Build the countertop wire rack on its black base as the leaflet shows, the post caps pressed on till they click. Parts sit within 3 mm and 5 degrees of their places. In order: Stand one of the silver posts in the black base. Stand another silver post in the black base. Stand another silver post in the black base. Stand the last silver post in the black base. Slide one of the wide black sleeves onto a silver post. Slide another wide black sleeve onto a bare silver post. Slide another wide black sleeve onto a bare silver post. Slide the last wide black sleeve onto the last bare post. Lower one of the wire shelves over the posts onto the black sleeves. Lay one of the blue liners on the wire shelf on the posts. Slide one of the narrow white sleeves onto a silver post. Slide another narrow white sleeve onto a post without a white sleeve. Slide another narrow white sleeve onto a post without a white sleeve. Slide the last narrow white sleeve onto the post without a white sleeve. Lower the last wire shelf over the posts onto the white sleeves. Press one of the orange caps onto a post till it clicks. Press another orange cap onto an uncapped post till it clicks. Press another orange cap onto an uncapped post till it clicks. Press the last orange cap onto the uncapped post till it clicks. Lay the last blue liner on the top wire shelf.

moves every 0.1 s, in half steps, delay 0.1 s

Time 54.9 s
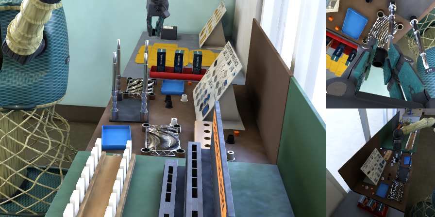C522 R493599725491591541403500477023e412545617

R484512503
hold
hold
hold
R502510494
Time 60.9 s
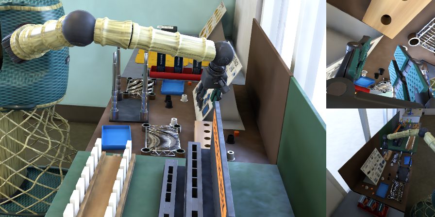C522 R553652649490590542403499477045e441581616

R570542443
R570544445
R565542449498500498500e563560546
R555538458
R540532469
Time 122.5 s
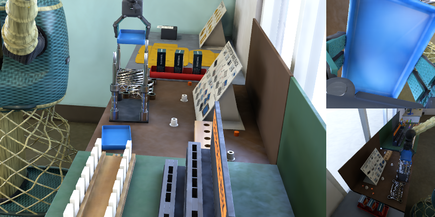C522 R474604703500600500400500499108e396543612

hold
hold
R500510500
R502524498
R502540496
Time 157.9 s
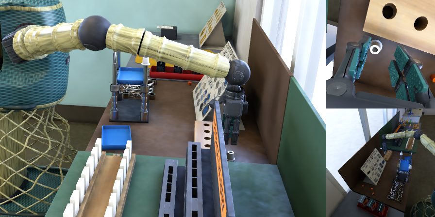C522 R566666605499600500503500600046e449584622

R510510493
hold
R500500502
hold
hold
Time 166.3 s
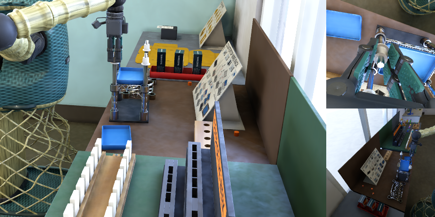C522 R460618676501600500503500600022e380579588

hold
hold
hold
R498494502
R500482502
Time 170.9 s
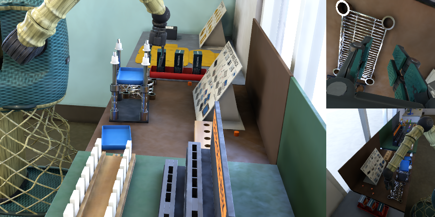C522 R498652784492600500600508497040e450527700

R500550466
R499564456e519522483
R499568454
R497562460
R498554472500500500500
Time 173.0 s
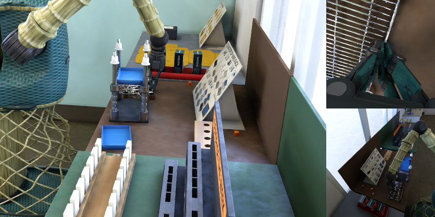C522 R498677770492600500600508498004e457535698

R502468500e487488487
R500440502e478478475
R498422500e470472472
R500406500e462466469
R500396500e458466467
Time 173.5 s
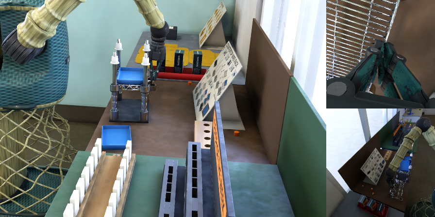C522 R498661770493600500600507498004e450528692

R500390500e456466467
R500390498e454468471
R500392500e456470473
R500392498e458474477
R500392496e460474479
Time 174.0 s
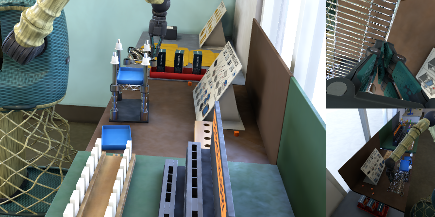C522 R498634769493600500600507498004e439521685

R502390494e460478479
R503392490e465480480
R505396482500498502500e466484478
R508412467e470488470
R505432450500498500500e471496460
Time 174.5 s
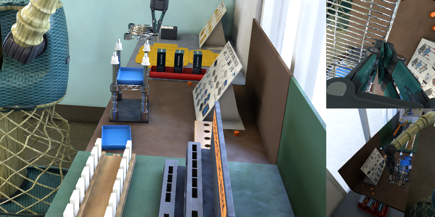C522 R498603764492600500600508499004e427514677

R499454424500498500500e466500442
R491470404498496502500e461504429
R485480397e461510423
R485486395e456514419
R483490397e454516421
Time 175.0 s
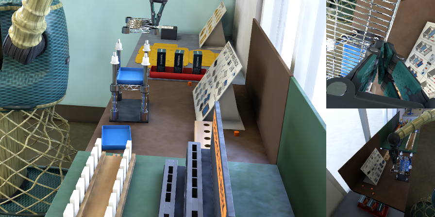C522 R496595739492600500600508501004e416516657

R481490395e453518423
R481492395e451522423
R481496395e453524427
R484500407e458524437
R487504423e465522450
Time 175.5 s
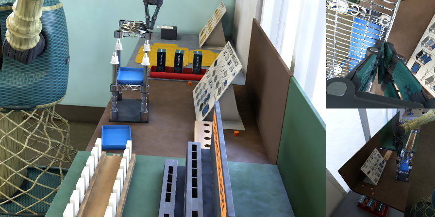C522 R491594711492600500600508501004e403522636

R490506449
R494508470
R497504488
R500500498500500500500
hold
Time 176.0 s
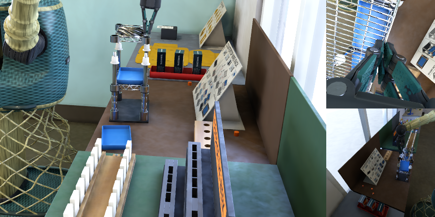C522 R490595703492600500600508501004e399525631

hold
R498516500500498502500
R498534500e512510493
R500540500500500502500e513512491
R500538500e514510495
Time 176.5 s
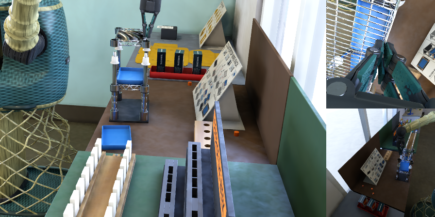C522 R489601702492600500600508502004e400526630

R498532502e510506497
R500524502e508506497
R500518502
R500516500
R500512502
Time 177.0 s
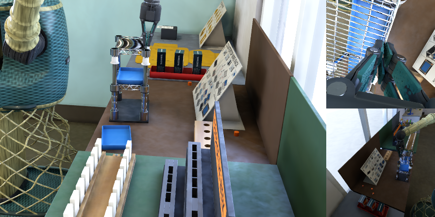C522 R489609702492600500600508502004e402528629

R498512502
R498518500
R500522500
R500522502e512508495
R500518502
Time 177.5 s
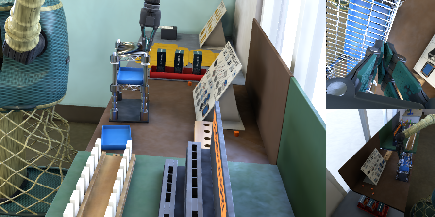C522 R489614702491600500600509502004e404529629

R500510500
R498506500
hold
hold
R500504500500500500510
R500502500
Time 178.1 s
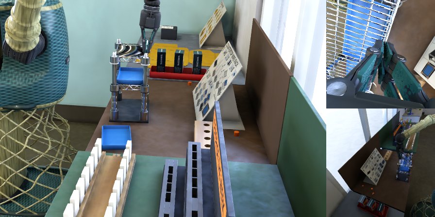C522 R489615703492600500600508502004e404529629

R500500500
hold
hold
hold
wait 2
R498482502
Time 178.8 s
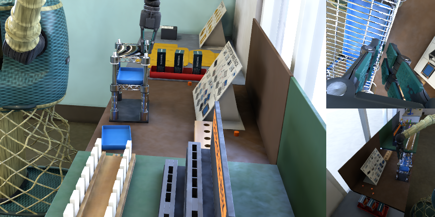C522 R490615702491600500600508502016e404529629

R500466502
R500462502
R504468506e498496504
R517480519e517496515
R535494536500498500524e536490532
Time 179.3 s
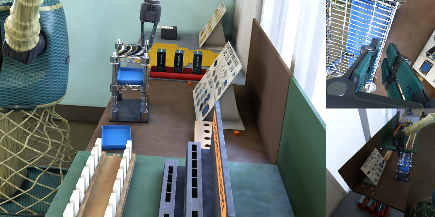C522 R490607703492600500600508502016e404527631

R552506555500490500500e557490548
R563512568500484500500e574496557
R567520574500476498500e580504559
R567524576500468496500e582510558
R565528576502464496500e580516557
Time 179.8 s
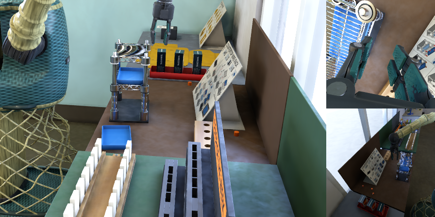C522 R506610720492600498598508517040e424527646

R565532578502462496500e578520557
R562536578502464496500e576526557
R557540576502464496500e572530555
R555544576502464496500e570532555
R551546577502464496500e568534555
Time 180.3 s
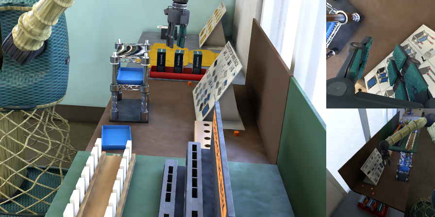C522 R523619740495600497587506549040e444534663

R550550579504464498500e566538556
R550552579504464498500e562542556
R549552575502464496500e560546558
R549552575502462496500e558548558
R549554575504464496500e556552558
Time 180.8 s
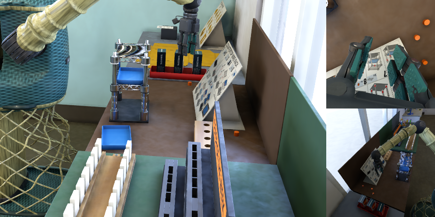C522 R535631760497600497568504573040e459543676

R549556573504464496500e552556559
R547564567504464498500e550560557
R544570561504464498500e548562551
R538578554502470498500e541562545
R529586542502478498500e537562538
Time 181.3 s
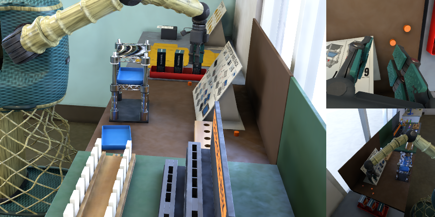C522 R550650780499600499537501593040e475562695

R520582527502486498500e528552526
R513570513e519540515
R506550506
R500534502
R500516500
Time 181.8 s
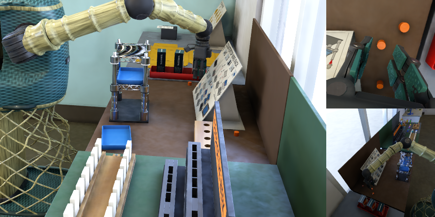C522 R554669786500600500529500596040e481572699

hold
hold
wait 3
R498500498
hold
hold
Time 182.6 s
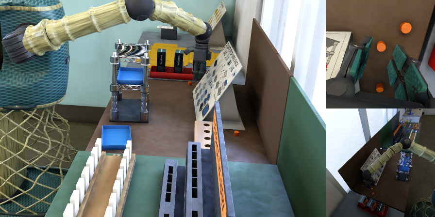C522 R554670786500600500529500596040e481573699

hold
R500512502
R498526502
R498536502
R500538502e508522501
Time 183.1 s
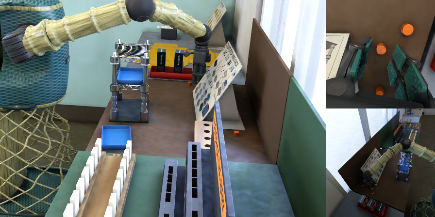C522 R553675786500600500529500596040e481574700

R500530502e508522499
R500520500
hold
R498502502
R500500502500500500460
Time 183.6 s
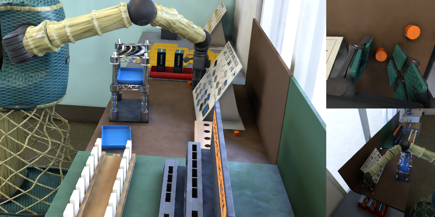C522 R553680786500600500529500596040e483578700

R500500500
hold
hold
hold
hold
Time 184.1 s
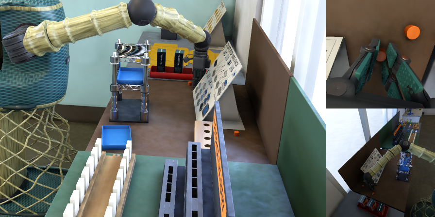C522 R553680786500600500529500596016e483578700

R498498500
R498484498
R494468496
R481448489
R468434478e477454463
R460422469e471446452
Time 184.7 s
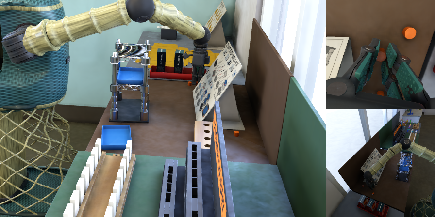C522 R552674785500600500529500596016e480573698

R455416465e464440448
R453412463e460440447
R453412461e458444447
R455412457e454446447
R457414453e452450445
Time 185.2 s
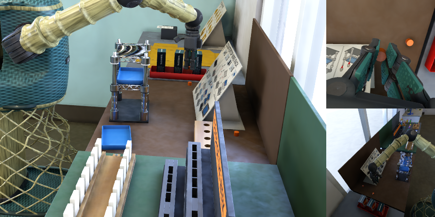C522 R538648774501600500529500596016e468554681

R458418449e452456441
R456422443e450460439
R454428439e445464436
R449432435e443466434
R445436434e441470432
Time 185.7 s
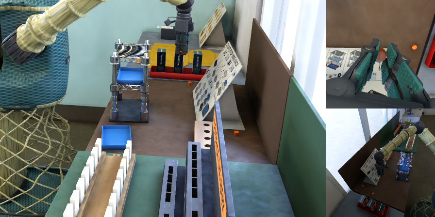C522 R527629760501600500529499596016e456544667

R443440434e439476432
R443444432e437480432
R441444432e433482432
R439446432e433488432
R439450434e433492434
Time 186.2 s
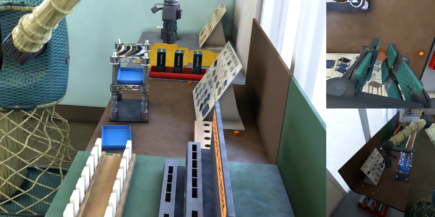C522 R510611740501600501529499596016e435537644

R444458440e438496442
R451468451e449500451
R464482466
R477494480
R489500491
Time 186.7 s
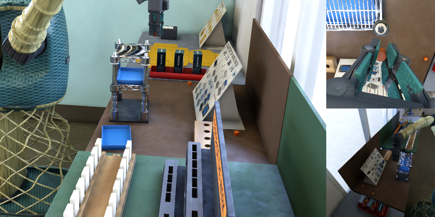C522 R497602727500600500529499596016e422537632

hold
hold
hold
R500500502500500498500
R498500502
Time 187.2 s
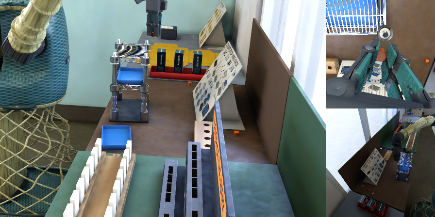C522 R496603726500600500529500596016e422537632

R484504505
R471510510
R467512510
R472510508e495504492
R484512505
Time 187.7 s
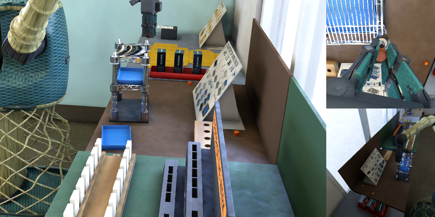C522 R489605728501600500529500596016e420536631

R494514502
R498514502
R500512502
R500516500
R500522500
